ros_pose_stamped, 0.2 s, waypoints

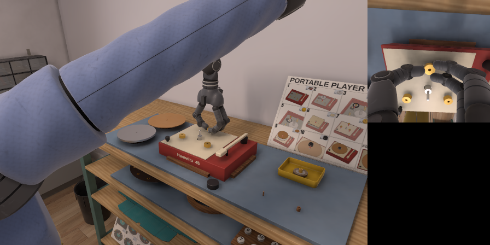R 801 -122 79, -1 0 -100, -2 -100 0, 13, tips 0 -20 158, 15 18 160, -15 14 160. Base. Camera 29 -657 506, 69 61 -39, 65 -76 -3
pose: {position: {x: 0.8009, y: -0.1215, z: 0.0791}, orientation: {x: -1.000, y: 0.009, z: 0.003, w: 0.002}}
gripper: {position: 0.0132}
thumb: {thumb_x: 0.0000, thumb_y: -0.0196, thumb_z: 0.1579}
index: {index_x: 0.0152, index_y: 0.0183, index_z: 0.1603}
middle: {middle_x: -0.0152, middle_y: 0.0139, middle_z: 0.1596}
base: {forward: 0.0000, left: 0.0000, turn_left: 0.000}

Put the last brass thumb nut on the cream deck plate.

pose: {position: {x: 0.8008, y: -0.1210, z: 0.0780}, orientation: {x: -1.000, y: 0.008, z: 0.004, w: 0.002}}
gripper: {position: 0.0000}
thumb: {thumb_x: 0.0000, thumb_y: -0.0164, thumb_z: 0.1566}
index: {index_x: 0.0152, index_y: 0.0124, index_z: 0.1574}
middle: {middle_x: -0.0152, middle_y: 0.0113, middle_z: 0.1585}
